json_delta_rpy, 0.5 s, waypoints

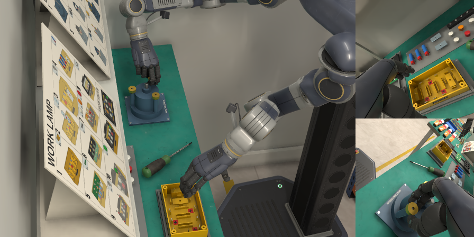R 452 -258 880, -1 0 -100, -14 99 0, 16, tips 13 34 123, 25 70 126, 6 62 125, -10 43 56, -22 41 51. L 426 248 939, 0 0 -100, -100 0 0, 96, tips 15 12 123, 21 -106 124, 4 -106 125, -13 -107 122, -28 -104 102. Base. Camera 793 1169 2146, -21 -68 -70, -96 27 3

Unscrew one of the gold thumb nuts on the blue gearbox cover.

{"right": {"position": {"x": 0.7, "y": -0.5, "z": -1.3}, "rotation": {"roll": -0.4, "pitch": -0.1, "yaw": -63.0}, "grip": 0.24, "thumb": {"thumb_x": 0.0, "thumb_y": -4.0, "thumb_z": 0.0}, "index": {"index_x": -1.2, "index_y": 1.7, "index_z": 0.0}, "middle": {"middle_x": 0.0, "middle_y": 1.0, "middle_z": -1.0}, "ring": {"ring_x": -0.5, "ring_y": 0.6, "ring_z": 0.4}, "little": {"little_x": 0.6, "little_y": -0.8, "little_z": 0.2}}, "left": {"position": {"x": 0.5, "y": -0.7, "z": -0.2}, "rotation": {"roll": 0.3, "pitch": 0.1, "yaw": 0.0}}, "base": {"forward": 0.2, "left": -0.2, "turn_left": 0.0}}
